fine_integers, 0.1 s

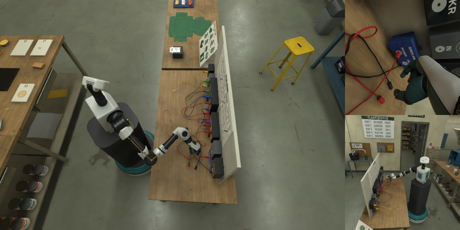R 367 -598 105, -40 -39 -83, 70 -72 0, 19, tips 15 23 125, 15 71 125, 6 43 74, -10 40 66, -21 40 59. Base. Camera 35 -869 1562, 25 40 -88, 80 -60 -5
36713,-59831,10487,26074,10586,-7932,1877,1523,2309,12458,1545,7066,12536,610,4305,7365,-987,4018,6573,-2149,3956,5924,0,0,0

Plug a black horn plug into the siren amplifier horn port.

35401,-64712,9653,28194,6920,-7878,1873,1573,2327,12465,1535,7023,12533,577,4356,7349,-994,4081,6490,-2130,3958,5928,-3,-6,5
